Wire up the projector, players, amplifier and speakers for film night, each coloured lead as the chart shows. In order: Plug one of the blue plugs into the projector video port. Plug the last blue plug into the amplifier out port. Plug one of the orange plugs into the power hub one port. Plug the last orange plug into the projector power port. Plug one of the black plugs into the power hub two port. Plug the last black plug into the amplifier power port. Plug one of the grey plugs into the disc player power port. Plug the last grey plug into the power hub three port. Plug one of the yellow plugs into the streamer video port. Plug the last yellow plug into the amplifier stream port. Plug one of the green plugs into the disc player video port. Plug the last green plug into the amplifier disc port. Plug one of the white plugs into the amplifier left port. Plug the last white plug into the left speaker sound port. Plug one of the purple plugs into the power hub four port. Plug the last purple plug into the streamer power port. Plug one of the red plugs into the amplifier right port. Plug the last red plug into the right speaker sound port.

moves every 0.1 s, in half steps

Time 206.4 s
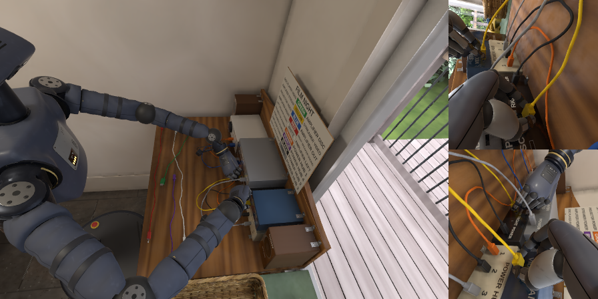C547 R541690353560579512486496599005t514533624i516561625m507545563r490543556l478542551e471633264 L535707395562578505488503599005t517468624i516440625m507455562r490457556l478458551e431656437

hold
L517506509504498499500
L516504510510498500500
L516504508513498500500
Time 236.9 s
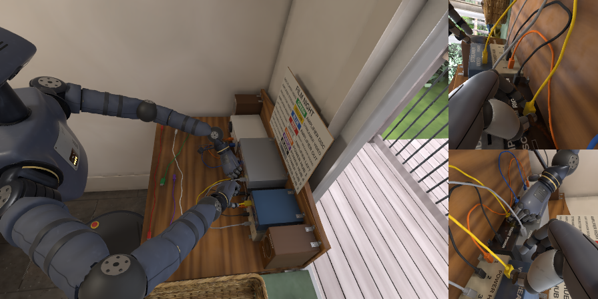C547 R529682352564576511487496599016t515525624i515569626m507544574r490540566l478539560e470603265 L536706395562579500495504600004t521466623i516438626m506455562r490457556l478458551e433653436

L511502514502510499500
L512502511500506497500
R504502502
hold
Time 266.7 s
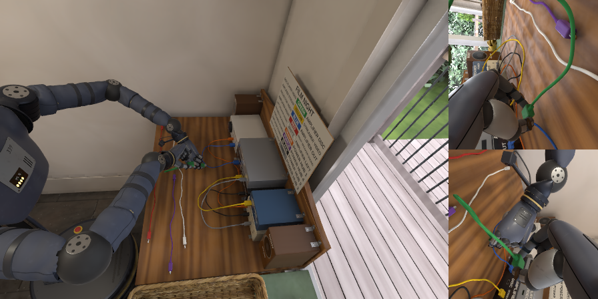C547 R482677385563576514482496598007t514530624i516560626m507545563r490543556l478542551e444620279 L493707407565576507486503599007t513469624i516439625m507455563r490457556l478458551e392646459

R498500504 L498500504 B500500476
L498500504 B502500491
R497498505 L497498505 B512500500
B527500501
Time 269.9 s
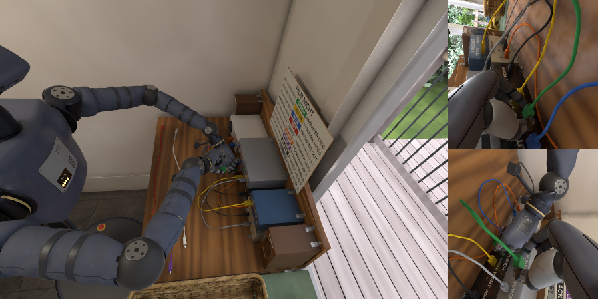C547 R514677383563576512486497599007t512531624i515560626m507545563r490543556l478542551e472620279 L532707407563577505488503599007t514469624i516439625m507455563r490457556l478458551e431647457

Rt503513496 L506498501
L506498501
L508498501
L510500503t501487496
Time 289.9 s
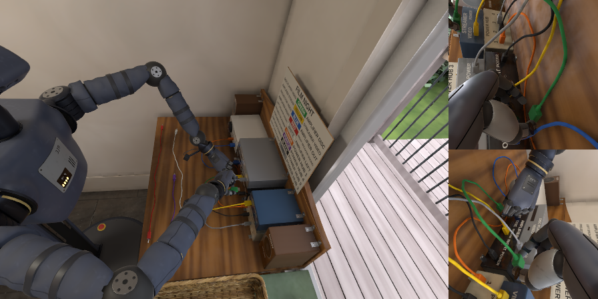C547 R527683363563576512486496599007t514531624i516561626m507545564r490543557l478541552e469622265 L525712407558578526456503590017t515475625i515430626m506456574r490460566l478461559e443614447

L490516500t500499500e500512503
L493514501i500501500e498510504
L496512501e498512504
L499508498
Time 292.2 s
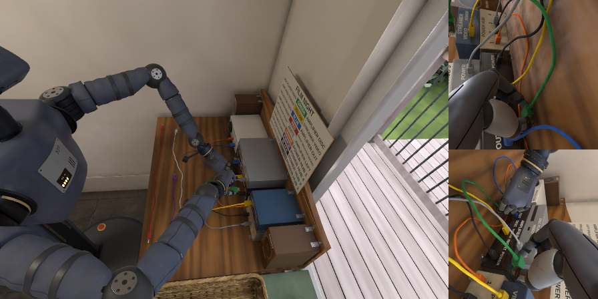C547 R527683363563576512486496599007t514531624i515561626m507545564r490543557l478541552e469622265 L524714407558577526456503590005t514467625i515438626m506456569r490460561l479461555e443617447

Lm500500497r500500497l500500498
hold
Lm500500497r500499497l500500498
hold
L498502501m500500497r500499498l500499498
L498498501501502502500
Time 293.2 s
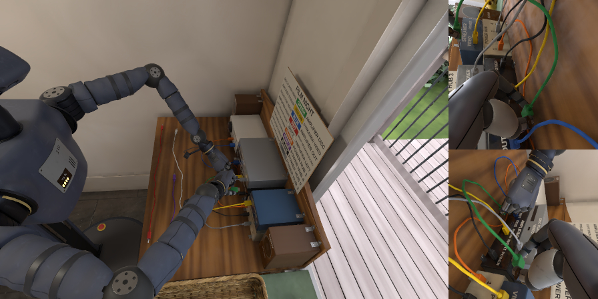C547 R527683363563576512486496599007t514531624i515561626m507545564r490543557l478541552e469622265 L525711406560577519466503594005t514467625i515438626m507455562r490458556l478459551e439621453

L517482502500530497500t503480493i504521492r499498499l500499500
L518486503500528497500t503477492i504524491
L514492502499522498500t503475490i504526489
L510492500499516498500t504472489i506529488
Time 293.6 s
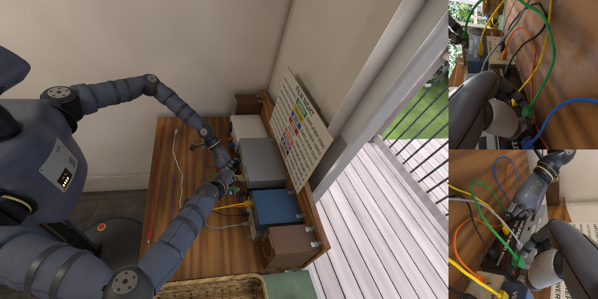C547 R527683363563576512486496599007t514531624i515561626m507545564r490543557l478541552e469622265 L528708406564577507485503599006t514467625i516438626m507455562r489457556l478458551e432636458

L504496499499510498500t503477491i504524490
Lt504485495i500517494
Lt504486496i500516495
Li498516494
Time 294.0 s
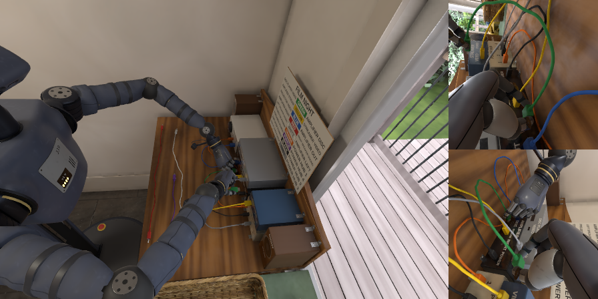C547 R527683363563576512486496599007t514531624i515561626m507545564r490543557l478541552e469622265 L529708406564576504490504599006t513467625i517438626m507455562r489457556l478458551e432639458

Lt504485496
Li503516495
hold
hold
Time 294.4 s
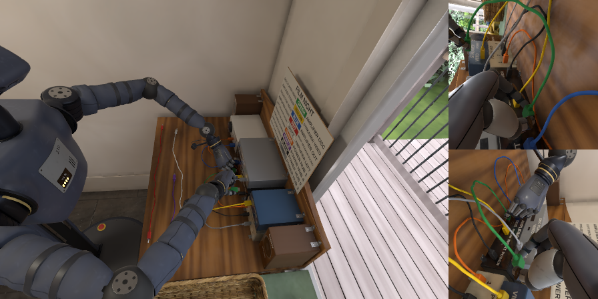C547 R527683363563576512486496599007t514531624i515561626m507545564r490543557l478541552e469622265 L529708406565576504490504599006t515468625i516439626m507455562r489457556l478458551e432639458

hold
L504496499494498499500
L510494503490496497500
L511496504492496499500
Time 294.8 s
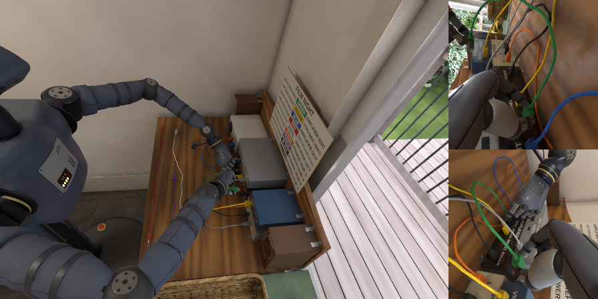C547 R527683363563576512486496599007t514531624i515561626m507545564r490543557l478541552e469622265 L530707406565576502488507599006t515468625i516438626m507455562r489457556l478458551e431641458

L510498503494498499500
L506500501497498500500
hold
hold
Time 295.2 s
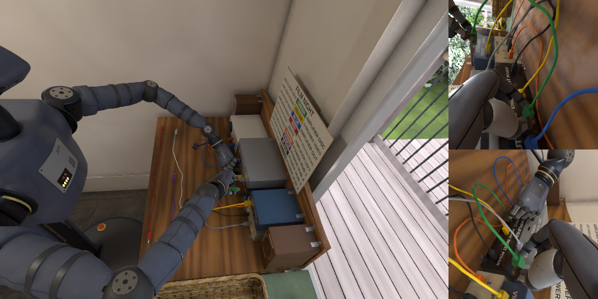C547 R527683363563576512486496599007t514531624i515561626m507545564r490543557l478541552e469622265 L531707406565576501487510599006t515468625i516438626m507455562r489457556l478458551e431642458

hold
L503498498504500502500
L506498498508500501500
L507498499
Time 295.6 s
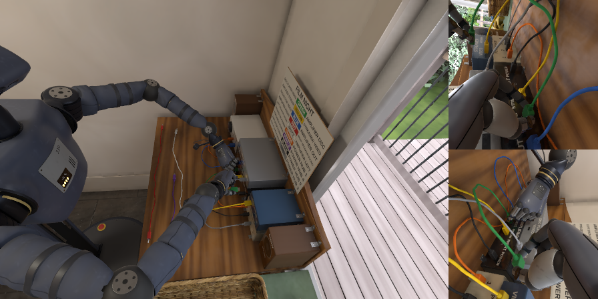C547 R527683363563576512486496599007t514531624i515561626m507545564r490543557l478541552e469622265 L532707406565576504487506599006t515468625i516438626m507455562r489457556l478458551e433640457

L506498501
L510498503
L511500504t501482494i502517494
Lt501480493i502520493
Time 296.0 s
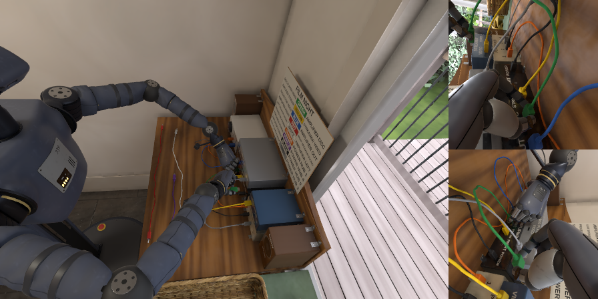C547 R527682363563576512486496599007t514531624i515561626m507545564r490543557l478541552e469622265 L533706406565576504487506599006t517468625i516438626m507455562r489457556l478458551e433641456

L508500504t501477492i503522492
Lt501475491i504525490
Lt501473489i505527488
Lt502470488i502530486
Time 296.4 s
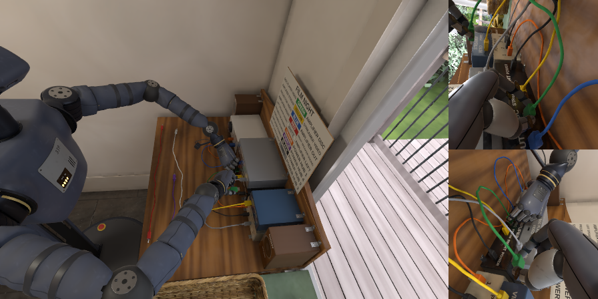C547 R527683363563576512486496599007t514531624i515561626m507545564r490543557l478541552e469622265 L533706407565576504487506599005t516467625i520439626m507455562r489457556l478458551e433641456

hold
hold
L507500502i505529487
hold
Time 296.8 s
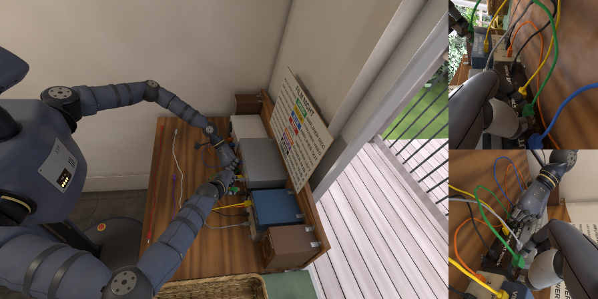C547 R527682363563576512486496599007t514531624i515561626m507545564r490543557l478541552e469622265 L533707406564576504487506599006t516468625i515439626m507455562r489457556l478458551e433641456

hold
L511500504t505461480i508537480m500500501
L512498506t505459478i508539478
L515498506t505458478
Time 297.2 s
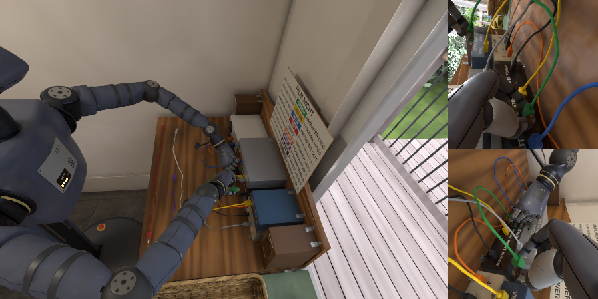C547 R527682363564576512486496599007t514531624i515561626m507545564r490543557l478541552e469622265 L533706407564577503487506599005t517467625i516439626m507455563r489457556l478458551e434641456

L518498506i508540477
L521498507
L523498510
L526498510
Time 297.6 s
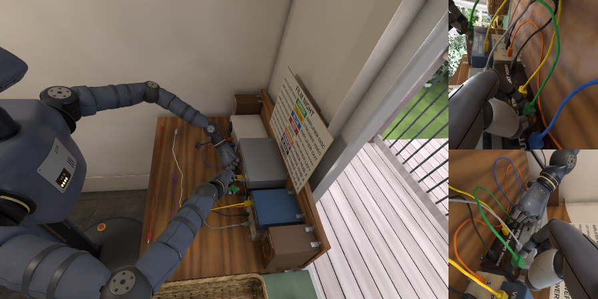C547 R526682363564576512486496599007t514531624i515561626m507545564r490543557l478541552e469622265 L534706407564577503488506599004t519466624i516438626m507455563r489457556l478458551e434642455

L526498510
R506504501500500500500
hold
hold
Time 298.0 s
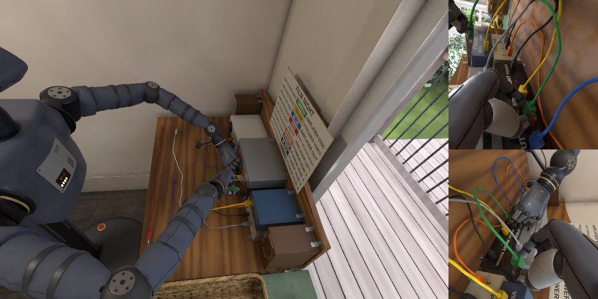C547 R526682363564576512486496599007t514531624i515561626m507545564r490543557l478541552e469622265 L534706407564577503488506599004t521465624i516438626m507455563r489457556l478458551e434642455

hold
hold
hold
hold
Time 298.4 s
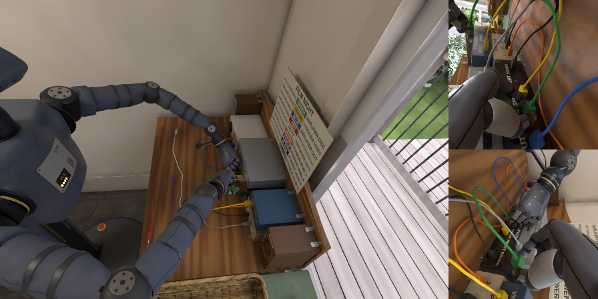C547 R526682363564576512486496599007t514531624i515561626m507545564r490543557l478541552e469622265 L534706407564577503488506599003t521464624i516437626m507455563r489457556l478458551e435642455

L519500508506504498500e513490490
L519498508511508501500e517484486
L519498508517510502500e516484485
L516500508517512502500t499464481i508544476e518486483
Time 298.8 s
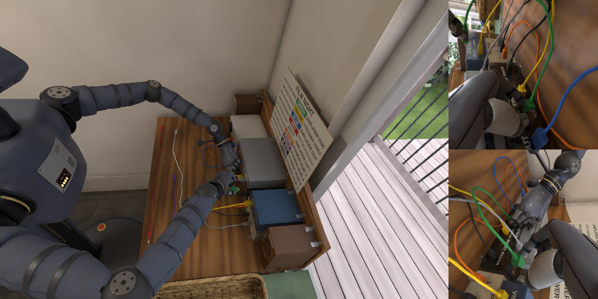C547 R527682363564576512486496599007t514531624i515561626m507545564r490543557l478541552e469622265 L535706407563578505496497600001t523461623i515434627m507455563r489457556l478458551e437639453

L516500508514510502500
L516500508510504500500t497468482i509546475
L516500508503500498500t496470483
L516502510496498498500
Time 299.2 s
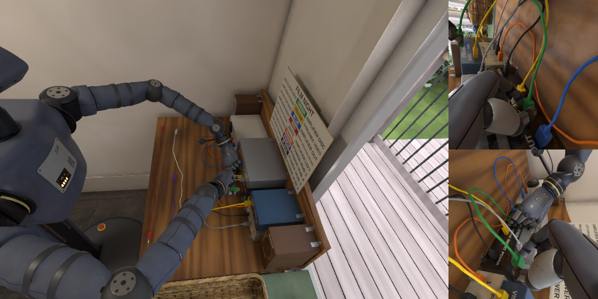C547 R527682363564576512486496599007t514531624i515561626m507545564r490543557l478541552e469622265 L536706407562578506500492600000t525458622i514433627m507455563r489457556l478458551e439637451

L514502512493498498500t494472485i510548474
L516502510493498498500
hold
L515502509498498497500t492473486i510550473
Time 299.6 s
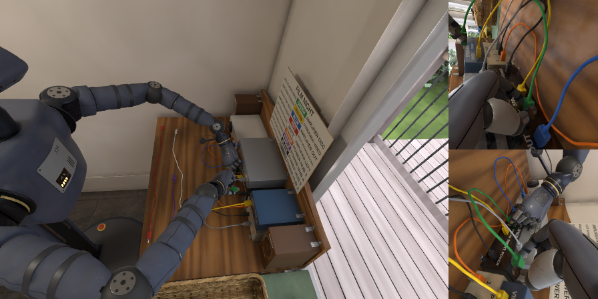C547 R526682363564576512486496599007t514531624i515561626m507545564r490543557l478541552e469622265 L536706407562578503501496600000t525457622i514432627m507455563r489457556l478458551e438639451

hold
hold
L507502502499496498500t491475487i509547476
L499502498499494498500t490478489i508545478
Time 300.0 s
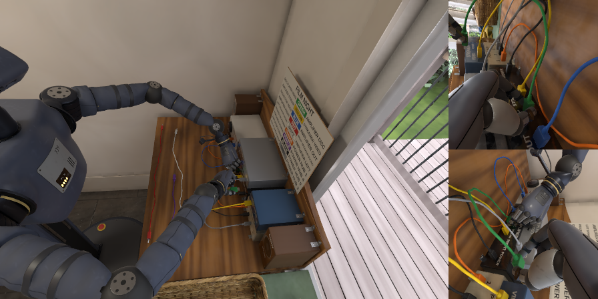C547 R527682363564576512486496599007t514531624i515561626m507545564r490543557l478541552e469622265 L535706407562578503499497600000t523458622i514432627m507455563r489457556l478458551e438639452

L490504497497488500500t491479490i508543480
L481506495494482499500t492479490i508542481
L468514492493478498500t493478490i507540482
L456522489493478498500t497476490i506534486m500500499
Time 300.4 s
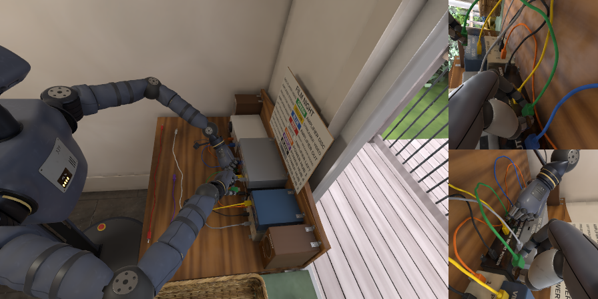C547 R527683363564576512486496599007t514531624i515561626m507545564r490543557l478541552e469622265 L530708406562578508486501599005t512467624i516439626m507455563r489457556l478458551e435637456

L462526494494486499500t502480493i504523491
L475526497497496500500t507478492
L487522500t509478493i501520493
L494514499t508483495i498515495
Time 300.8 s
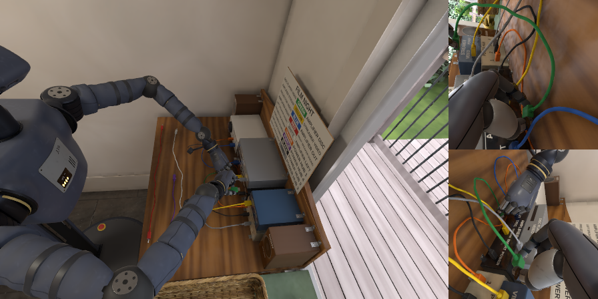C547 R527683363564576512486496599007t514531624i515561626m507545564r490543557l478541552e469622265 L526713406562578509482503598006t512467625i517438627m507455562r489457556l478458551e432637459

L497508500t508483495i499515495
hold
Lt501484495i503517494
L500504500
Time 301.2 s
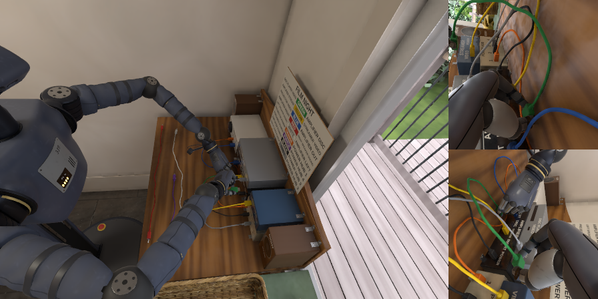C547 R527683363564576512486496599007t514531624i515561626m507545564r490543557l478541552e469622265 L525714406562578509482503598006t515467625i515438626m507455562r489457556l478458551e432638459

hold
L500502500t502482494i503520493
Rt500508498 Lt502481494i503521493m500500501
Lt502487496i503515495m500501503r500501502l501500501
L500504500t501498499i501504498m500501504r500502505l501502505
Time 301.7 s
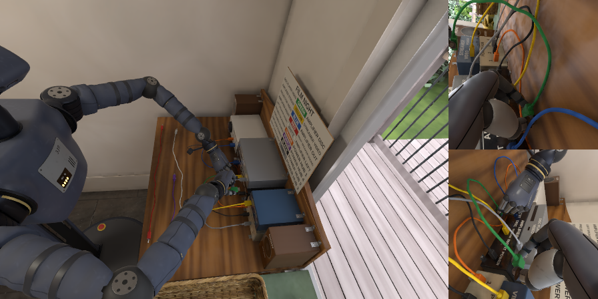C547 R527683363564576512486496599007t513531624i515561626m507545564r490543557l478541552e469622265 L525714406562578509482503598006t515467625i515438626m507455563r489457556l478458551e432638458

Lt500505500i500496499m499501509r501504507l501503506
Lt500506500i499495499m499501506r500502507l501502506
Lt501506500m500500503
Lt502506500m500500502r500499503
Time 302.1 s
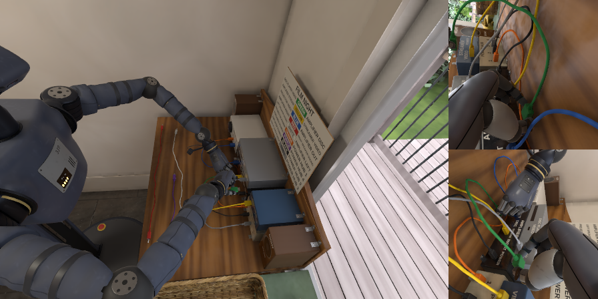C547 R527683363564576512486496599007t513531624i515561626m507545564r490543557l478541552e469622265 L525714406562578509482502598011t514471624i515433625m506457571r490460564l479461558e432638458

Lm500500502l500500502
Lt502504500i500501500m500500502r500500501l500500501
Lt503504501i500501500m500500502
Lm500500502
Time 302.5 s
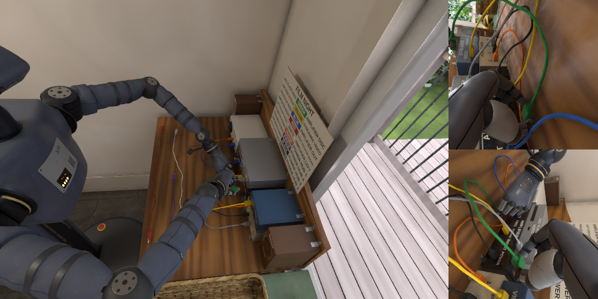C547 R527683363564576512486496599007t513531624i515561626m507545564r490543557l478541552e469622265 L525714406562578509482502598014t514474624i515433625m506457573r490460566l479461559e432638458

L497502500t502498500i501504499m500500501e500494500
L494504499t502491498i501510497m500500498r500500498l500500498e498492501
L492504499t502500500i500499500m500500501r500500501l501500500
L490506497r500500501l500500501
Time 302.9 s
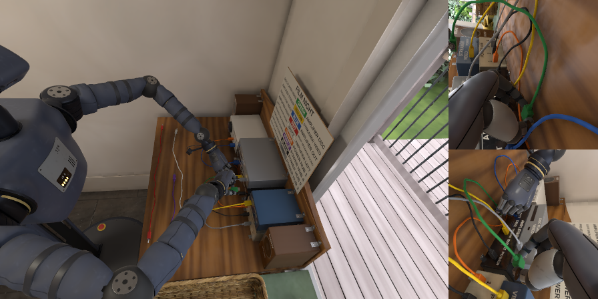C547 R527683363564576512486496599007t513531624i515561626m507545564r490543557l478541552e469622265 L524714406562578509482503598009t513471623i515436624m506457573r490460566l479461559e432637459

Lt503503502i500495502r500500501
L497508500t503502501i500497501
Lt503496499i501504499m500500499r500500499l500500499
Lt503491498i501509498m500500497r500500497l501500497
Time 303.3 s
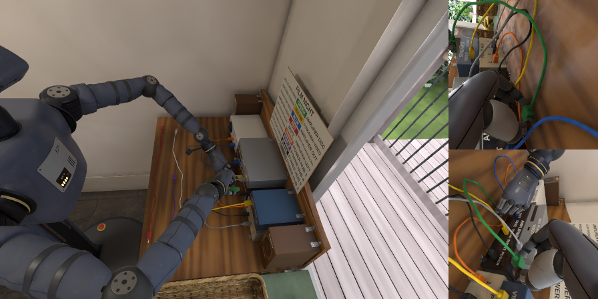C547 R527683363564576512486496599007t513531624i515561626m507545564r490543557l478541552e469622265 L524714406563577509482503598010t513471624i515435625m507457574r490460566l478461559e432637459

R501500502 Lt503494499i501507499
Lt502500500i500501500m500500497r500500497l501499497
Lt502502501i500499501m500500497r500499498
Lt502500500i500501500m500500499r500499500l500499500
L499508498t502491498i501509497
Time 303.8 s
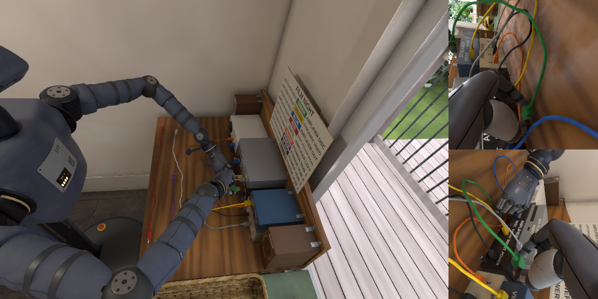C547 R527682363564576512486496599007t513531624i515561626m507545564r490543557l478541552e469622265 L524714405563577509482503598008t513470624i515437625m507457570r490459562l479460556e432637459

Lt503481494i503519493m500499499r500500498l500500499
Lt504475491i504525490m500500497l500500498
Lr500500497
Rt502508498 Lm500500497r500500497l500499498
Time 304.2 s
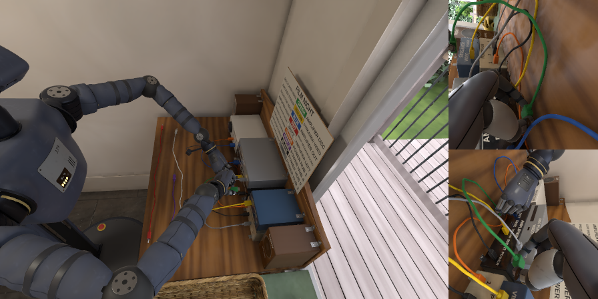C547 R527682363564576512486496599007t513531624i515561626m507545564r490543557l478541552e469622265 L524714405563577509482503598005t513468623i515438625m507457568r490459560l479460555e432637459

Lt504476491m500500497l500499498
Lm500500497r500499497l500499498
hold
L498506501t504476491i504525490m500499498l500499498
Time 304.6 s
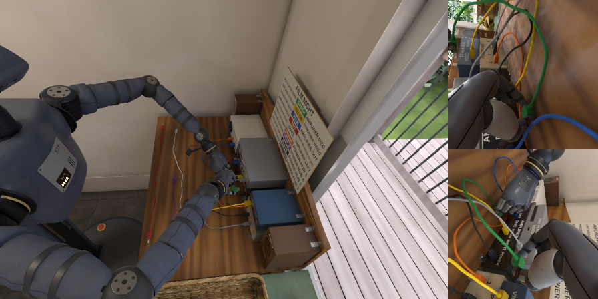C547 R527682363564576512486496599007t513530624i515561626m507545564r490543557l478541552e469622265 L524714405563577509482503598005t513467623i515438625m507457564r490458557l478458552e432637459

L498500501r500499499
L496498501
L497496502504504502500
L505488503506506501500
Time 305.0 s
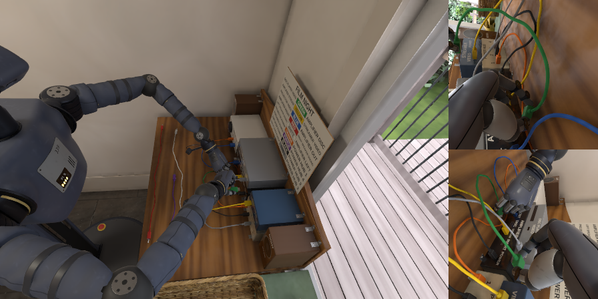C547 R527682363564576512486496599007t514530624i515561626m507545564r490543557l478541552e469622265 L524712405563577509483502598001t508465622i526442625m507455563r490458556l478458551e432635459

L514480504506508501500i494520491r499499499
L518476501507510499500t510485495i493513494m500499499
L518480501507510499500t509493499i490506497
L518484501504508499500t510494499
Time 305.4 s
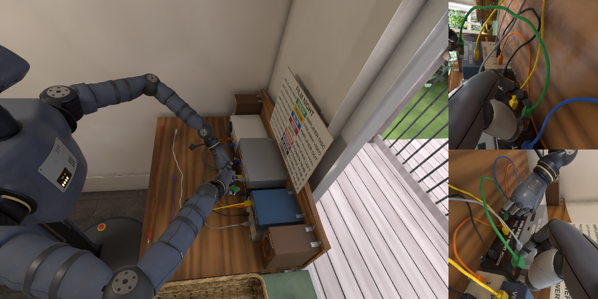C547 R527682363564576512486496599007t514530624i515561626m507545564r490543557l478541552e469622265 L527708406563577509489498599004t509466623i520439625m507455562r490457556l478458551e433634458

L512492503t507492498i498511496
L507498502t502490497i502512496
Lt498489497
L502498499
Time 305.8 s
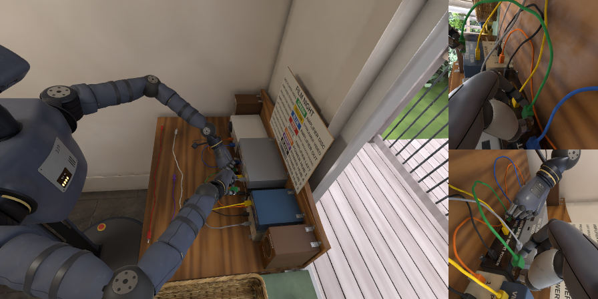C547 R527683363564576512486496599007t514530624i515561626m507545564r490543557l478541552e469622265 L529707406564577508491497600007t512469624i517439625m507455562r489457556l478458551e434635457

Lt498489497
hold
hold
hold
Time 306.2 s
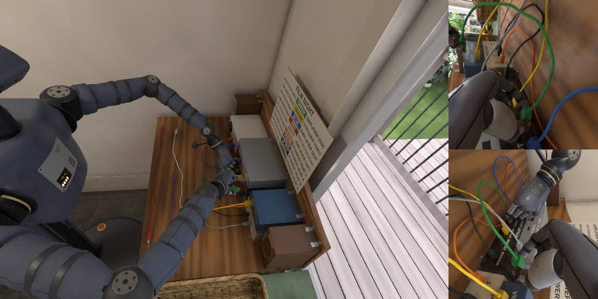C547 R527683363564576512486496599007t514530624i515561626m507545564r490543557l478541552e469622265 L530707406564577508491497600006t508468623i517440625m507455562r489457556l478458551e434635457

hold
L497500500497496500500
L497502500494492499500
L498502501494492499500
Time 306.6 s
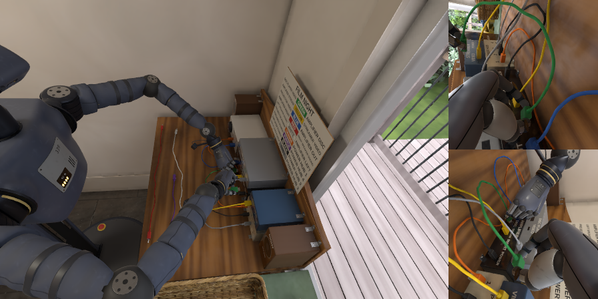C547 R527683363564576512486496599007t514530624i515561626m507545564r490543557l478541552e469622265 L529707406564577508488499599006t507468623i517440625m507455562r489457556l478458551e434635457

L498500501494494499500
hold
hold
hold
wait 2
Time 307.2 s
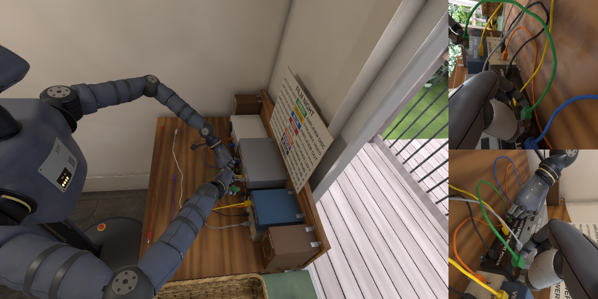C547 R527683363564576512486496599007t514530624i515561626m507545564r490543557l478541552e469622265 L529707406564577508486501599006t507468623i517440625m507455562r489457556l478458551e433636458

L494506499497496500500
L489512499497492500500
L486516498496488501500
L487518500496486501500
